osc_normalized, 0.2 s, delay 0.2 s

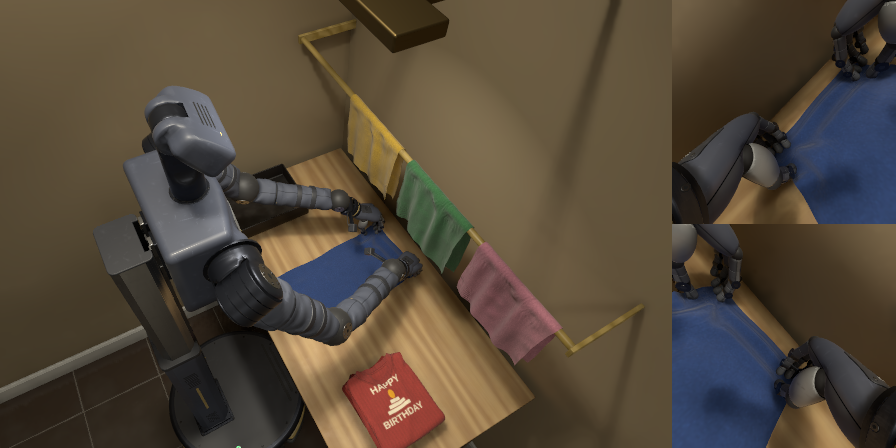R 627 -93 814, 8 6 -99, 93 34 10, 8, tips 16 38 122, 21 60 125, 4 62 125, -12 57 121, -28 59 109. L 624 95 817, 9 -5 -99, -96 27 -10, 24, tips 14 -26 124, 21 -65 125, 4 -65 125, -12 -65 121, -28 -68 109. Base. Camera -52 -693 2248, 33 49 -81, 86 -50 4

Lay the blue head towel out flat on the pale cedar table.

[-0.002, 0.000, 0.001, 0.000, 0.000, 0.000, 0.60, -0.006, -0.040, 0.002, 0.000, 0.032, 0.000, 0.000, 0.019, 0.000, 0.000, 0.052, 0.000, 0.006, 0.058, 0.000, 0.000, 0.000, 0.000, 0.000, 0.000, 0.000, 0.37, 0.000, 0.000, 0.000, 0.000, 0.000, 0.000, 0.000, 0.000, 0.000, 0.000, 0.000, 0.000, 0.000, 0.000, 0.000, 0.000, 0.000, 0.000]
